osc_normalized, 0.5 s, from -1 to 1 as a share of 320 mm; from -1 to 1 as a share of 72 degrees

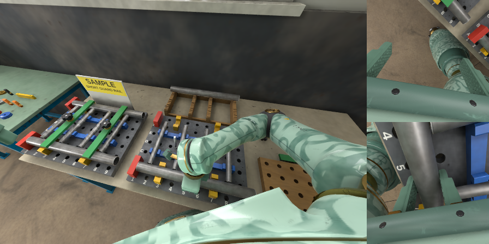R 247 -81 51, 0 -1 -100, 88 -48 0, 36. L 347 331 327, 0 -1 -100, 0 -100 1, 110. Base. Head -15 51. Camera 141 -20 524, 61 -16 -77, -26 -97 0

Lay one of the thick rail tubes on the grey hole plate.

[-0.001, 0.001, -0.007, -0.002, 0.002, 0.000, 0.13, 0.000, 0.000, 0.000, 0.000, 0.000, 0.000, -1.00, 0.000, 0.000, 0.000, 0.000, 0.000]
